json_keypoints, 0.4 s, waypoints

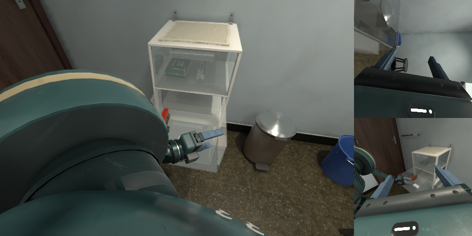R 412 -47 559, -2 100 -7, 99 3 13, 110. L 352 272 265, 98 -16 -13, 8 -29 95, 85. Camera 75 68 680, 40 59 -70, 83 -56 0
{"right": {"points": [415.1, -167.1, 567.4, 348.0, -49.5, 550.8, 476.9, -45.5, 567.2]}, "left": {"points": [234.5, 291.6, 280.6, 356.1, 256.7, 315.0, 347.5, 287.2, 214.5]}}

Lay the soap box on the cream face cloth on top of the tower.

{"right": {"points": [415.1, -167.4, 567.3, 348.0, -49.7, 550.7, 476.9, -45.7, 567.2]}, "left": {"points": [274.2, 379.7, 293.4, 379.2, 302.2, 305.3, 381.8, 364.4, 220.2]}}
